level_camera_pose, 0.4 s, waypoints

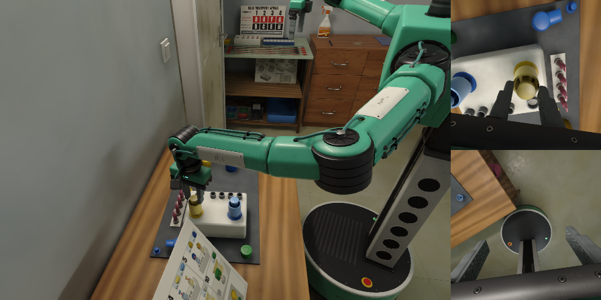R 280 288 1133, 0 100 0, 48 0 88, 110. L -108 607 545, 0 100 0, -91 0 42, 35. Base. Camera 764, -1 62 79, 100 2 0
R570572533500600500548500588110 L473652386500600500409500542035 B500500500

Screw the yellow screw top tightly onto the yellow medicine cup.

L470645396500600500409500542042
